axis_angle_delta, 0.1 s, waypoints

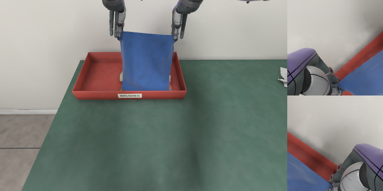R 629 -126 283, -12 0 -99, 99 1 -12, 0, tips 14 43 125, 22 49 125, 8 50 126, -13 47 122. L 629 100 289, -10 18 -98, -99 -1 10, 0, tips 16 -47 124, 23 -54 127, 5 -43 123, -13 -47 122. Base. Head 0 54. Camera 140 0 549, 59 0 -81, 0 -100 0

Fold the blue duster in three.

right position: -0.2 0.0 2.2; rotation: 0.05 -1.00 0.00 0.4; gripper: 0.0; thumb: 0.7 4.0 -2.3; index: -0.4 -2.4 -1.3; middle: -0.4 -1.2 -0.7; ring: 0.0 0.0 0.0
left position: -0.3 0.0 1.8; rotation: 0.61 -0.79 0.05 0.2; thumb: 0.4 -3.7 -2.2; index: -0.5 2.9 -1.4; middle: 0.1 0.8 -0.5
base: 0.0 0.0 0.0
head: -0.1 0.0
